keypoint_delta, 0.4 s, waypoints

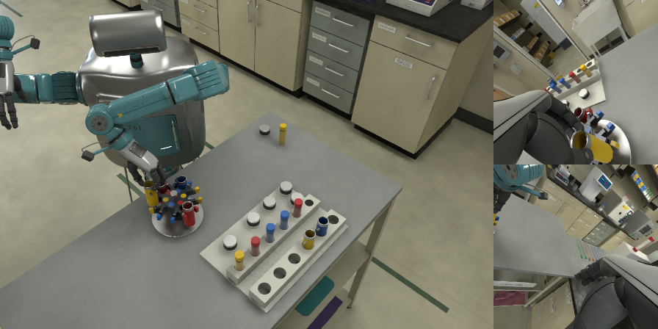R -629 694 911, 0 100 0, 11 0 -99, 96, tips 15 -12 123, 21 106 124, 4 106 125. L -268 840 772, 0 100 2, -96 0 28, 24, tips 15 -26 124, 21 -65 125, 4 -65 125. Base. Camera 1016, 0 70 71, 100 -1 0

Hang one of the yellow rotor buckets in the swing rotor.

R500500500499499500502500500t500500500i500500500 L500547502514500492485500500t501484496i499509497m500505498 B500500500
